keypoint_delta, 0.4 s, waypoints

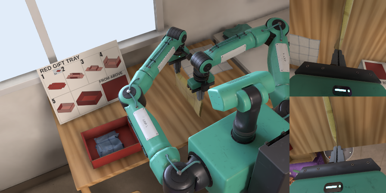R 148 1120 1037, 0 100 -1, 91 0 42, 2. L 57 1121 1231, -1 100 0, -90 0 -44, 2. Base. Camera 2040, -7 72 69, 100 9 0

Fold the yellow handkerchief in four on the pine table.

R498501497503500502496500497 L504500500504501502496501497 B500500501
